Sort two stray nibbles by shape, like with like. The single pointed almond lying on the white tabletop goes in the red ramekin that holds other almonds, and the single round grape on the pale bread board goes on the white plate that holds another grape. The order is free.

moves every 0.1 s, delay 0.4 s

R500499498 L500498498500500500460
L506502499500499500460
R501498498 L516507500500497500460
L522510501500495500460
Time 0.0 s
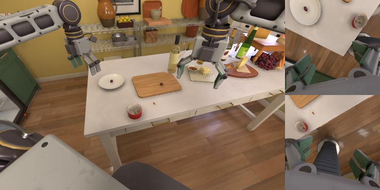C543 R550562338500600500588500452112e615519261 L434575377499600500588500452112e371535300

L521510502500495500460
L519510501500495500472
R500499498 L519510500501495500500
L520509500501495500500e518537522
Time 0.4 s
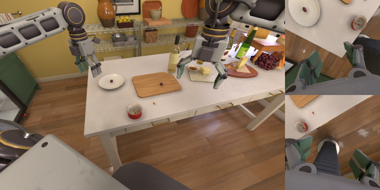C543 R550562338500600500588500452112e615519261 L439578378500600499589500455065e372539304

L527512502500494500500e521532523
L535516503500492500500e527531526
L541519504500489500500e528525525
L545523505500487500500e530517525
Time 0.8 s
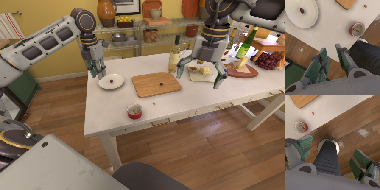C543 R550562338500600500588500452112e614519261 L448583379500600500593500463029e378558315

L547524506501486500500e530511524
L548524505501485500500e531509523
L548524505501485499500e532509521
L548524505501485499500e536513520
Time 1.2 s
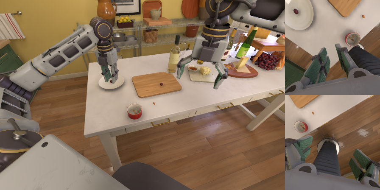C543 R550562338500600499588500452112e614519261 L465592381499600499598500478029e390569326

L548525505501485499500e539517518
L549526506501486499500
L548526506500486499500
L546528506500486499500
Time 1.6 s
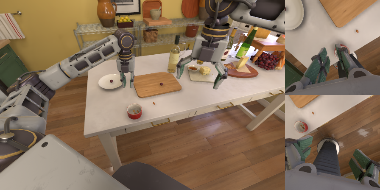C543 R550562338500600500588500452112e614519261 L486604385499600499600501500029e404573335

L541532505501487499500
L533538503501488499500
L523539502501490499500
L512534501501494500500
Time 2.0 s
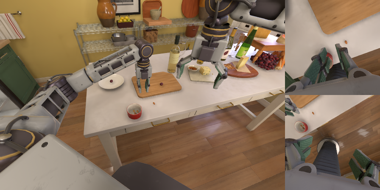C543 R550562338500600500588500452112e614519260 L505614387499600499598501519029e417579340

L503523500
L500511499
hold
hold
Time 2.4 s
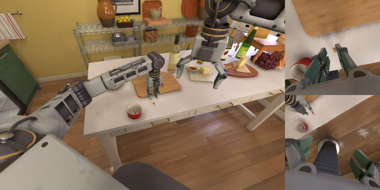C543 R549562338500600500588500452112e614519261 L518630389500600499594501534029e430586341

hold
hold
hold
L500497498
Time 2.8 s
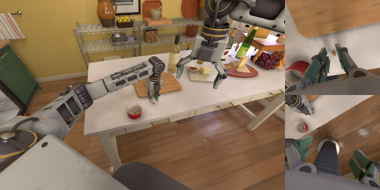C543 R549562338500600500588500452112e614519261 L518635389500600500594500535029e431589340

hold
L500497498
hold
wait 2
L500500499
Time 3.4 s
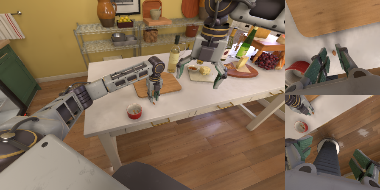C543 R550562338500600500588500452112e614519261 L518634389500600500594500535029e431589340

L501502499
L501503498
L501503498
L501503499
L501503499
